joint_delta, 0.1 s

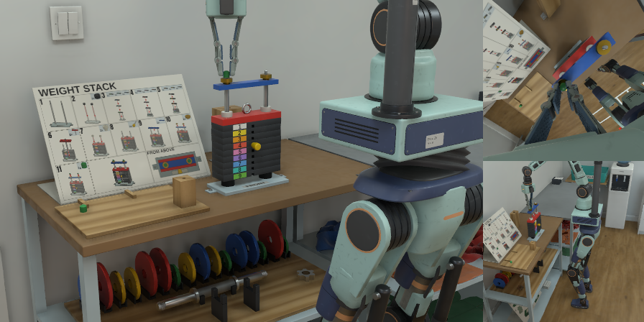R joints 11 20 38 107 -14 57 65, 444 163 303, 0 0 -100, -51 -86 0, 15. Torso joints 430. Base. Camera -852 1012 502, 79 -55 -27, -57 -82 0

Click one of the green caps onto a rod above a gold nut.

R495508496503494491504485
